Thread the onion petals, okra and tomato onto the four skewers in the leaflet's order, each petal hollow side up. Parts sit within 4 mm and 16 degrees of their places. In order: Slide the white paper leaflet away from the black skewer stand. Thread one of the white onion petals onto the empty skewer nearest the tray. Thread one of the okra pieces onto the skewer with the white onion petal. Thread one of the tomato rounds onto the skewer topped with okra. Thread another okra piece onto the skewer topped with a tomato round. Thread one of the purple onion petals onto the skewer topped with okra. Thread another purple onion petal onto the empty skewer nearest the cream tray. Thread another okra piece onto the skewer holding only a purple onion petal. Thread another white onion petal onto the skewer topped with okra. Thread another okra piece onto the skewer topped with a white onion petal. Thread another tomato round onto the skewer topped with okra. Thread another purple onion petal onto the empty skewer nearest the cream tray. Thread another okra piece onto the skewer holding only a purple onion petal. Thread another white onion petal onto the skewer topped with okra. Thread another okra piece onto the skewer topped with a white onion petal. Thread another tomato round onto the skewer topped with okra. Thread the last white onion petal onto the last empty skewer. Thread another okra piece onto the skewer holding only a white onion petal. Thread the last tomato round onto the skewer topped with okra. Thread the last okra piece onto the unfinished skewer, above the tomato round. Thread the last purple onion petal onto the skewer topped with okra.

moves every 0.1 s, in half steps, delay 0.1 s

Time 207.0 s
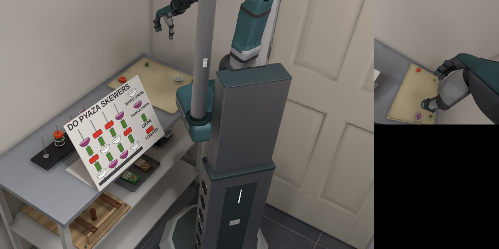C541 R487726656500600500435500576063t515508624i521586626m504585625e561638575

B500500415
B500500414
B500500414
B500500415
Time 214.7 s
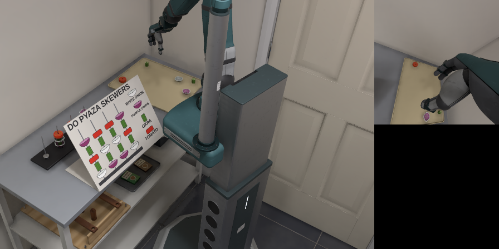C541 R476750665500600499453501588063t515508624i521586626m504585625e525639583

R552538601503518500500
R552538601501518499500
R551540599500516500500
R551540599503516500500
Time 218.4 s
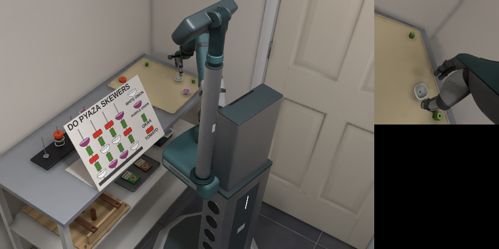C541 R502815717500600500481500598063t515508624i521586626m504585625e523704625

R500526500e500532494
R500514500e502518496
hold
hold
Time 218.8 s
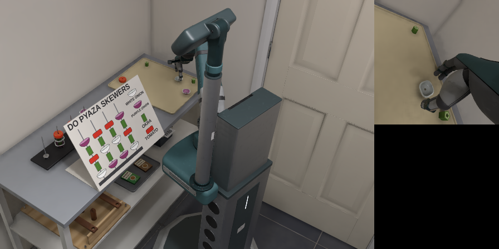C541 R502821717500600500481500598063t515508624i521586626m504585625e523711624

hold
hold
R499508501t500505500i500496500m500495500
R498516504
R498524504i500496500m500495500
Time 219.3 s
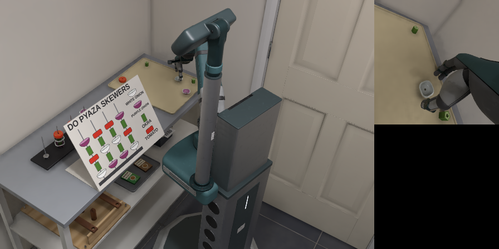C541 R502822717500600500481500598061t515508624i521585626m504585625e523711625

R498526504t500504500i500495500m500495500
R498524504t500504500i500495500m500495500
R499520501t500504500i500495500m500495500
R500514500t500504500i500495500m500495500
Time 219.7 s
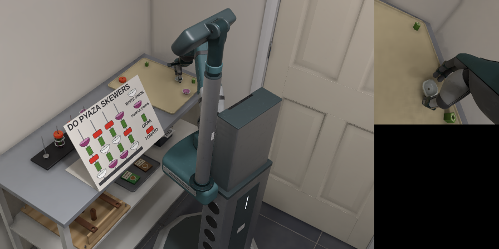C541 R502827718500600500481500598049t515514624i521579626m504578625e523714627

R500508500t500504500i500494500m500495500
R500504500t500504500i500494500m500495500
Rt500504500i500494500m500495500
Rt500505500i500494500m500495500
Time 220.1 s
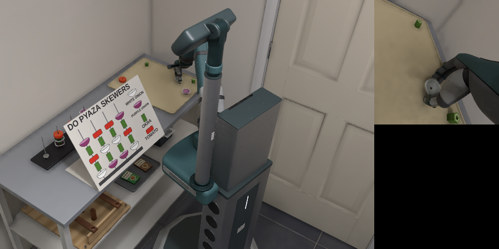C541 R502829718500600500481500598038t515519625i521572626m504572625e522715628

Rt501500500i500499500m500495500
Rt500502499i500498499m500499499
Rt500507499i500496499m500499499
R500498500t500510498i500494499
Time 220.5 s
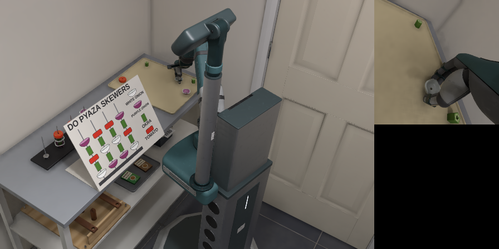C541 R502829718500600500481500598035t515519625i521569626m504568626e522715628

R500486500t500508499i500496499
R499468499i499495499m500497499
R493448495500500500500
R485436489500498500500
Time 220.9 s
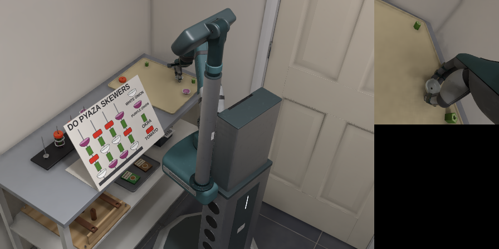C541 R502826718500600500481500598033t515521624i522569625m504569625e523713627

R467434478500494500500t501507499
R449440467500490500500
R430448455500486500500t500508499i500495499
R418454447500482500500i500494499
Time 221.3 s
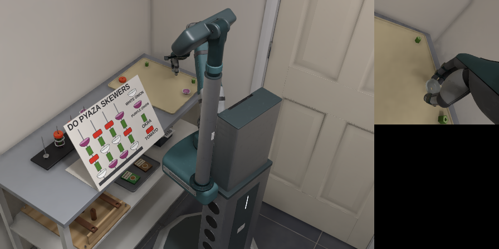C541 R495813714500600500477500597033t515521624i521568625m504568625e522706619

R410464441500480500500t500509499
R406470439499480501500
R404472438497480500500
R403472436497478500500
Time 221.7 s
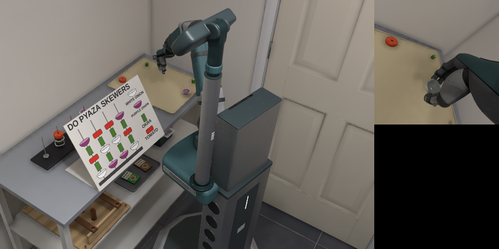C541 R478804703500600501464499593032t515521624i521568626m504568625e517701610

R403472436500478500500
R403474436500478500500
R404474438500478500500
R403474436499478501500
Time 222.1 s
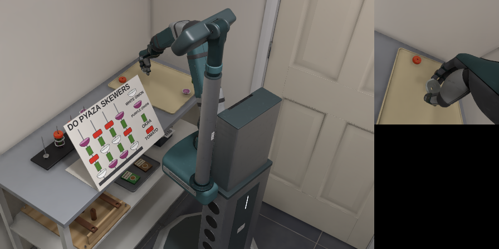C541 R459799690500600500450500586032t515521624i521568626m504568625e513698603

R403474434499480501500
R406476431499480501500
R411480427500478500500
R411480424500478500500
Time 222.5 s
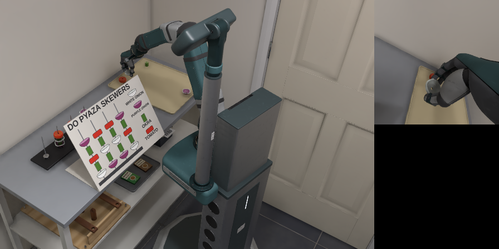C541 R439793677500600500437500578032t515521624i521568626m504568625e509697597

R412482420500478500500
R415484417499478501500
R418486415499478501500
R421488412499478501500
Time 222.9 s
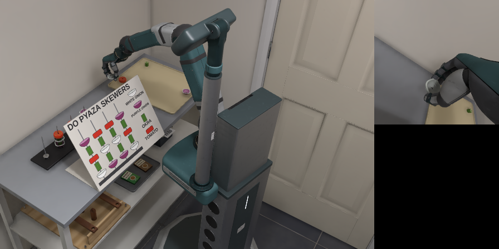C541 R422790661500600500425500566032t515521624i521568626m504568625e504696592

R424492409500478500500
R426494408500478500500
R429494405499478501500
R432496403499480501500
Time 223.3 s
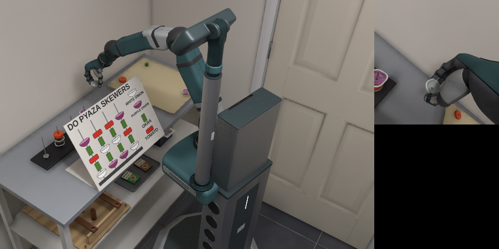C541 R406788643501600500416500554032t515521624i521568626m504568625e500697588

R433498401499480501500
R436498401500478503500
R439500399500478500500
R442502396500480500500
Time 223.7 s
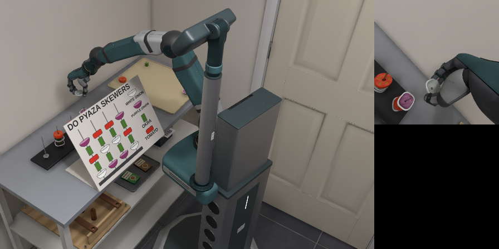C541 R393787624500600500408500540032t515521624i521568626m504568625e495698583

R444506395499480501500
R446506395499480501500
R449508395500480500500
R451508394500480500500
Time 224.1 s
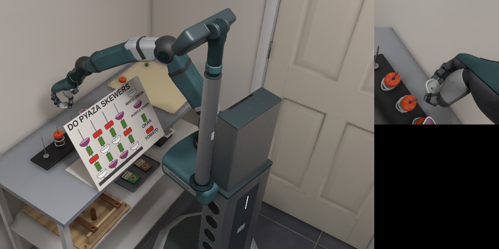C541 R381788603500600500403500526032t515521624i521568626m504568625e488701578

R452508392499480501500
R455510393499482501500
R460514404499484501500
R468518419500486500500
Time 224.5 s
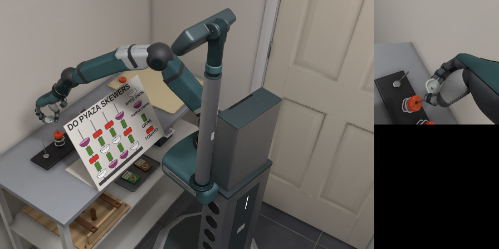C541 R371790581500600500401500512032t515521624i521568626m504568625e482705572

R480518445500490500500
R490518468
R495512486500498503500
hold
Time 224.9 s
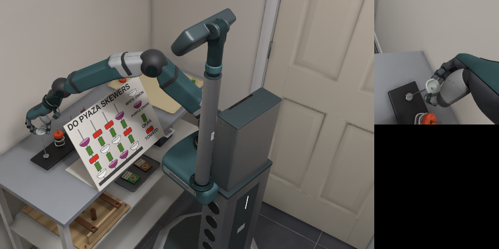C541 R366794569501600500400501505032t515521624i521568626m504568625e477708568

hold
hold
R501502499
R503508500
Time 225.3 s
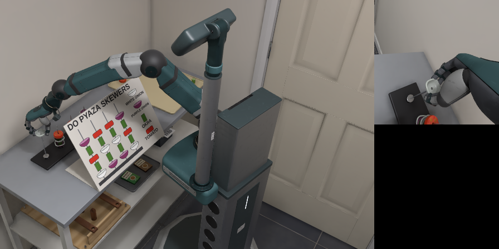C541 R366794569500600500400500504032t515521624i521568626m504568625e477708568

R503512500
R501516501499500499500
R499522501500500494500
R496530501499500490500
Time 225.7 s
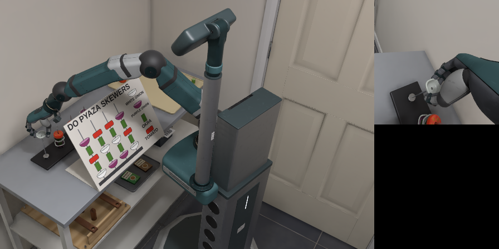C541 R366797568500600500400500504032t515521624i521568626m504568625e476709568

R494536500498500483500
R494538500500500479500
R496540501498500483500
R499542501499500490500
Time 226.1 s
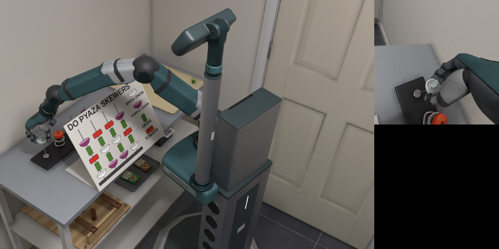C541 R366805568513599499401513504032t515521624i521568626m504568625e471715568

R500542500
R500544500
R500542500
R500538500
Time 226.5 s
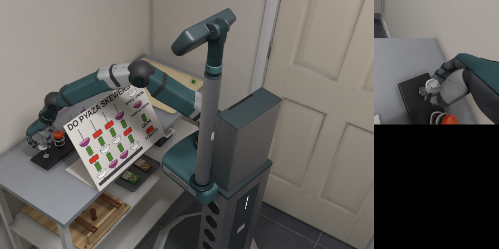C541 R366814568516599499401516504032t515521624i521568626m504568625e467720568

R500532500
R500526500
R501520501
R501512501
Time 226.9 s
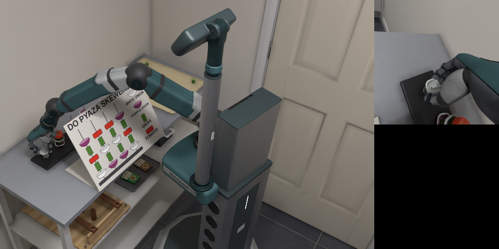C541 R366820568516599499401516504032t515521624i521568626m504568625e464723568

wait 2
R500500500
hold
Rt500507499i500495499m500498500
R500498500t500502500i500498500m500499500
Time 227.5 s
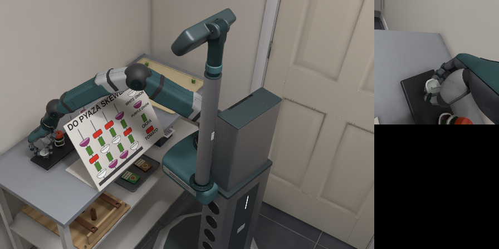C541 R366821569516599499401516504032t515521624i521568626m504568625e464723568

Rt500499500i500501500m500501500
R500496500t500497500i500503500m500503500
R500494500t500495500i500505500m500505500
R500480500t500494500i500510500m500508500
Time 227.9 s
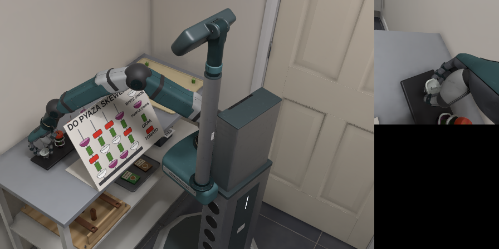C541 R366821568516599499401516504037t515519625i521570626m504570625e464723568

R500462500t500498500i500507500
R501432501
R503412500500500503500i500500499
R503414500501500510500
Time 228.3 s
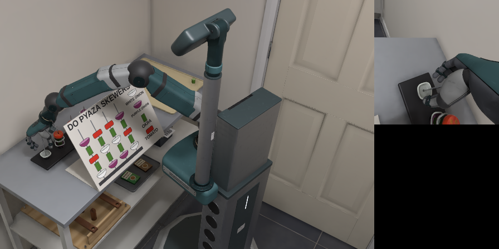C541 R366811569515599499401515504047t515515625i522578626m504577625e466720568

R503432500501500516500
R504444502500500518500
R505446503500500518500
R509438513501502513500
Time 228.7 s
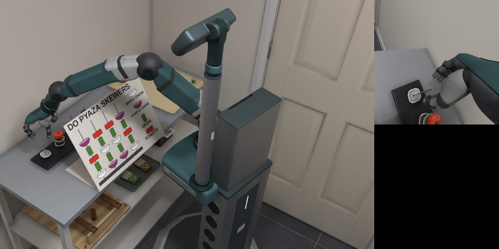C541 R366796569504600500400504504047t515516625i522577625m504578625e474711568

R515434529501506504500
R526444550500510500500
R536462567500512500500
R545480586500516500500
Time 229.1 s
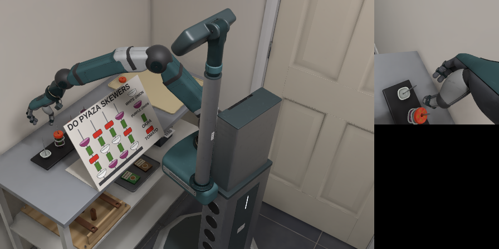C541 R370784576500600500400500509047t515516625i522577625m504578625e482704570

R550494601500518500500
R552502606500520497500
R552504606500520497500
R553504608500520500500
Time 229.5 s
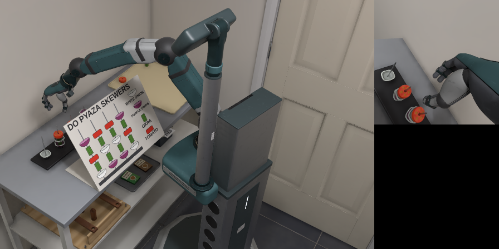C541 R380783596500600500403500522047t515516625i522577625m504578625e489700575

R553504608500520500500
R556506608500522500500
R555508609500522500500
R555508609501522499500
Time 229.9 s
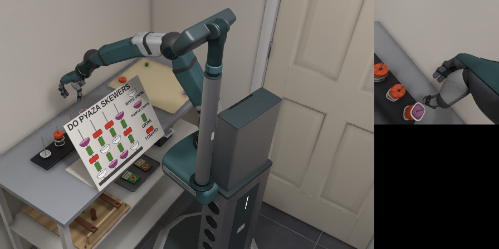C541 R391784617499600499407500537047t515516625i522577625m504578625e495697580

R555510609501522499500
R556512608501522499500
R556514608501522499500
R555514607500522500500
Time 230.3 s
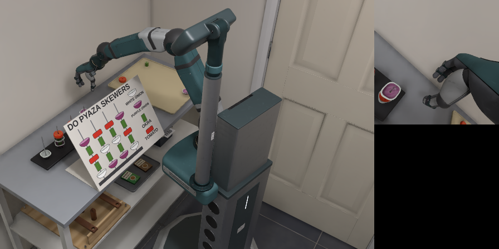C541 R402787639500600500414500552047t515516625i522577625m504578625e498697586

R555516607500522500500
R555518607501520499500
R556520608501520499500
R555520607500520500500
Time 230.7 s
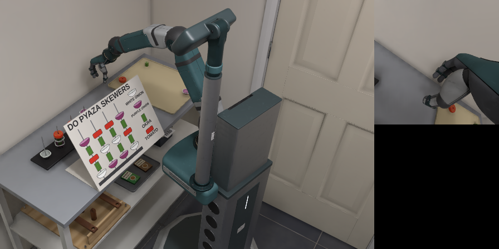C541 R413790661500600499423500564047t515516625i522577625m504578625e499699594

R556522605500520500500
R556522605501520501500
R556524605501518501500
R555528604501518499500
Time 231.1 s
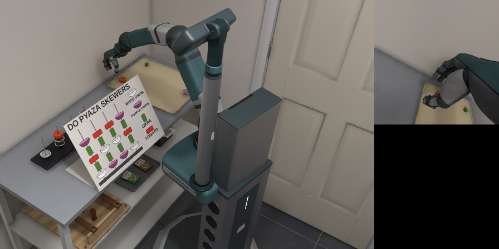C541 R424795682500600499434500575047t515516625i522577625m504578625e499703603

R555530604500518500500
R555530604500518500500
R555528604503516500500
R555528601503516500500
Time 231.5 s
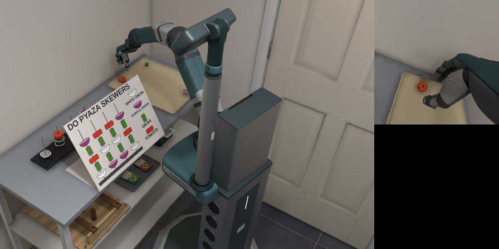C541 R435801703500600499444501583047t515516625i522577625m504578625e500711614

R555528601501516501500
R554530602501516501500
R554532602501514499500
R554536599501512499500
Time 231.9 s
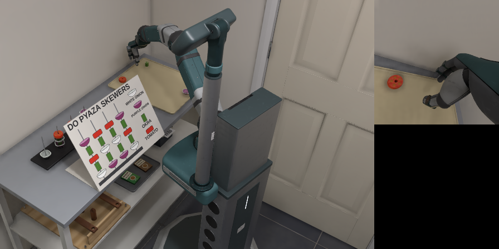C541 R446807724500600499454501589047t515516625i522577625m504578625e501721626

R551540596503512500500
R545542586501512501500
R537542572501510501500
R526534550
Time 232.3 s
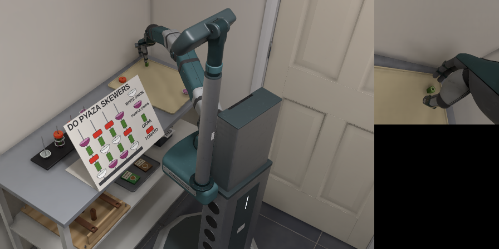C541 R456815743500600499462501592047t515516625i522577625m504578625e503739638

R515526529503504500500
R509512513
R504504504
hold
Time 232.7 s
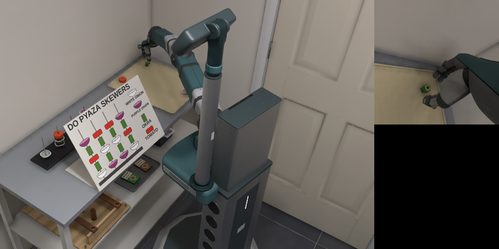C541 R459820749500600500464500593047t515516625i522577625m504578625e504749642

R500500500500500500500
hold
Rt501506500i500496501m500495500
R499506501
R496514504i500496500m500495500
R497524505t500505500i500494500m500495500
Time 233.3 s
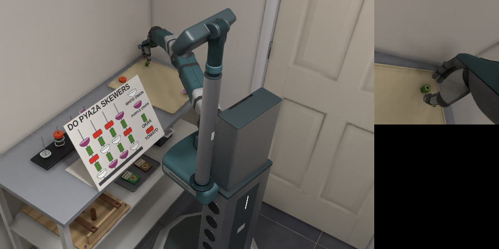C541 R459821749500600500464500593038t515520625i522574626m504573625e504750643

R498528504t500505500i500494500m500495500
R498524504t500505500i500495500m500495500
R499520501t500505500i500494500m500495500
R499514501t500505500i500494500m500495500
